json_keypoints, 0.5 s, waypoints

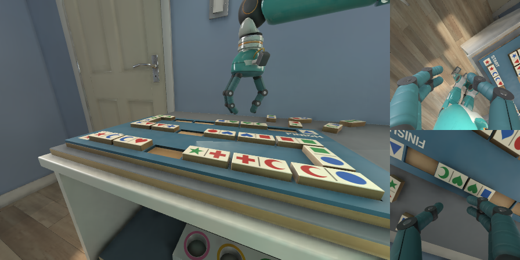R 581 -96 74, -1 -1 -100, -22 97 0, 44, tips 0 -31 146, 12 30 147, -12 30 147. L 345 391 217, 0 0 -100, 60 -80 -1, 45, tips 0 31 145, 12 -30 147, -12 -30 147. Base. Head 6 17. Camera 180 9 126, 95 10 -30, 10 -100 0
{"right": {"points": [581.9, -95.1, 194.5, 588.5, -127.0, 74.6, 574.2, -64.4, 74.4], "thumb": [0.0, -31.2, 145.8], "index": [11.5, 29.9, 146.6], "middle": [-11.5, 30.3, 147.0]}, "left": {"points": [345.1, 390.9, 337.3, 363.9, 365.5, 217.1, 325.3, 417.5, 217.5], "thumb": [0.0, 31.5, 145.3], "index": [11.5, -30.4, 146.7], "middle": [-11.5, -30.4, 146.6]}, "base": [0.0, 0.0, 0.000], "head": [0.100, 0.301]}

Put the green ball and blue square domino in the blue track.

{"right": {"points": [688.5, -224.8, 184.8, 676.5, -255.9, 65.1, 700.8, -196.2, 64.6], "thumb": [0.0, -31.8, 145.8], "index": [11.5, 30.8, 146.5], "middle": [-11.5, 30.4, 147.0]}, "left": {"points": [345.2, 390.9, 337.3, 363.9, 365.4, 217.1, 325.3, 417.5, 217.5], "thumb": [0.0, 32.1, 145.2], "index": [11.5, -30.8, 146.6], "middle": [-11.5, -30.2, 146.7]}, "head": [0.098, 0.301]}
